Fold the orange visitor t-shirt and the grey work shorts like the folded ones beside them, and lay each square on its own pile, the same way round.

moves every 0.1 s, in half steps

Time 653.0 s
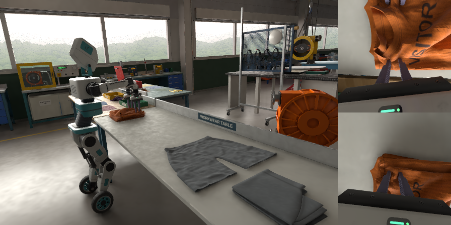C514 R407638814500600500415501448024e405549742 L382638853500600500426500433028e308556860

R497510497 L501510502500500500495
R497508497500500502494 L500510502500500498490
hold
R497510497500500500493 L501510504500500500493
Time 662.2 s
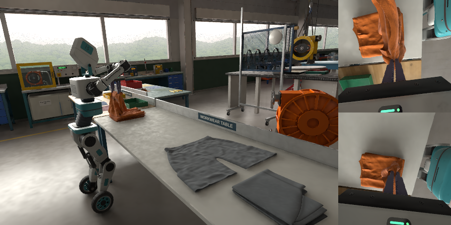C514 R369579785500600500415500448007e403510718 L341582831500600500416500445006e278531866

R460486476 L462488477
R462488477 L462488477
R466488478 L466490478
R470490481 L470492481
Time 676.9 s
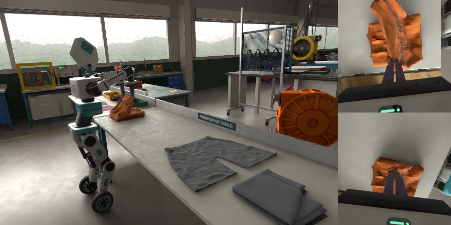C514 R399594798500600501417501444007e409523723 L367597839509598486417500444006e289541867

R476464478 L479468475496500499500
R474466478e492474482 L479468475496500499500
R474468478 L477472474494500499500
R474470480 L477474474e481488502
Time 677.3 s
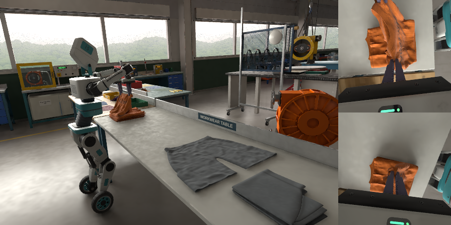C514 R394587793500600501417501444007e408517719 L363590834511598482417499444006e285539867

R477474482 L481476477496500499500e484486500
R479480483 L484480480496500499500
R483484486 L487484485
R488486489 L490488489498500500500
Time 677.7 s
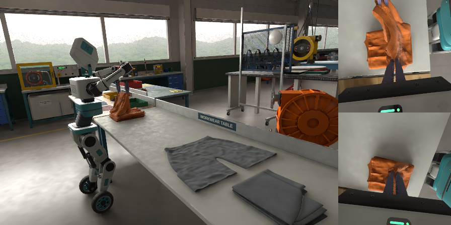C514 R389582789500600501417501444007e407515716 L359586829512597480418499443006e282537867

R492492492 L492494492
R495496495 L496496493498500500500
R497498497
R498498500
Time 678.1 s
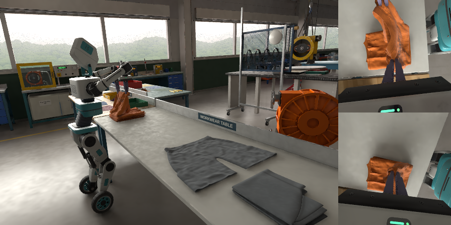C514 R388581788500600500417500444007e407514715 L358585828512597479418498443006e281537867

hold
hold
hold
hold
hold
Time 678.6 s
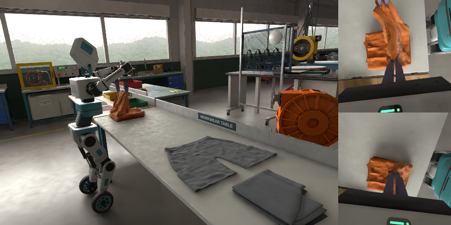C514 R388580788500600500417500444007e407514715 L358585828512597479418498443006e281537867

hold
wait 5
R502502500
R506504501 L504504501
R510508502 L508508502
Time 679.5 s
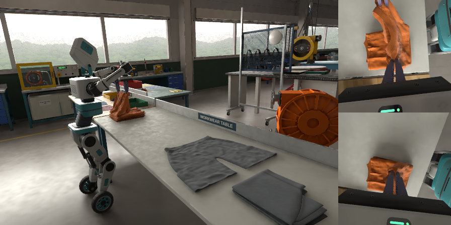C514 R388581788500600500417500444007e407514715 L359585828512597479418498443006e281537867

R513512505 L512512503
R517518506 L515514506
R519522507 L519518507
R522524509 L523522507
